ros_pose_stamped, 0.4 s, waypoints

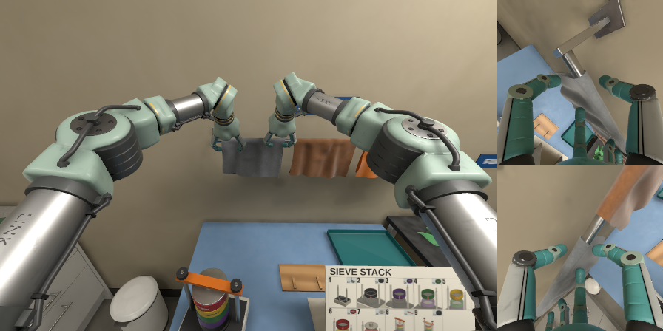R 764 -109 1325, 62 -1 -79, -79 1 -62, 44, tips 0 -31 146, 26 15 146, -25 15 146. L 764 73 1313, 62 -1 -79, 79 -1 62, 67, tips 0 41 147, 36 -21 147, -36 -21 146. Base. Head 0 28. Camera 121 0 1566, 88 0 -48, 0 -100 0
right_pose: {position: {x: 0.7639, y: -0.1087, z: 1.3250}, orientation: {x: -0.664, y: 0.673, z: -0.233, w: 0.229}}
right_gripper: {position: 0.0444}
right_thumb: {thumb_x: 0.0000, thumb_y: -0.0315, thumb_z: 0.1462}
right_index: {index_x: 0.0258, index_y: 0.0149, index_z: 0.1457}
right_middle: {middle_x: -0.0254, middle_y: 0.0147, middle_z: 0.1459}
left_pose: {position: {x: 0.7639, y: 0.0725, z: 1.3135}, orientation: {x: 0.672, y: 0.665, z: 0.228, w: 0.233}}
left_gripper: {position: 0.0666}
left_thumb: {thumb_x: 0.0000, thumb_y: 0.0411, thumb_z: 0.1466}
left_index: {index_x: 0.0361, index_y: -0.0205, index_z: 0.1466}
left_middle: {middle_x: -0.0356, middle_y: -0.0208, middle_z: 0.1465}
base: {forward: 0.0000, left: 0.0000, turn_left: 0.000}
head: {pan: 0.001, tilt: 0.489}

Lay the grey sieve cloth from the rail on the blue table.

right_pose: {position: {x: 0.7686, y: -0.1088, z: 1.3198}, orientation: {x: -0.667, y: 0.670, z: -0.230, w: 0.228}}
right_gripper: {position: 0.0491}
right_thumb: {thumb_x: 0.0000, thumb_y: -0.0324, thumb_z: 0.1469}
right_index: {index_x: 0.0280, index_y: 0.0165, index_z: 0.1460}
right_middle: {middle_x: -0.0276, middle_y: 0.0164, middle_z: 0.1459}
left_pose: {position: {x: 0.7692, y: 0.0725, z: 1.3072}, orientation: {x: 0.675, y: 0.662, z: 0.228, w: 0.234}}
left_gripper: {position: 0.0661}
left_thumb: {thumb_x: 0.0000, thumb_y: 0.0413, thumb_z: 0.1467}
left_index: {index_x: 0.0360, index_y: -0.0205, index_z: 0.1461}
left_middle: {middle_x: -0.0362, middle_y: -0.0208, middle_z: 0.1461}
base: {forward: 0.0001, left: 0.0001, turn_left: 0.000}
head: {pan: -0.007, tilt: 0.495}
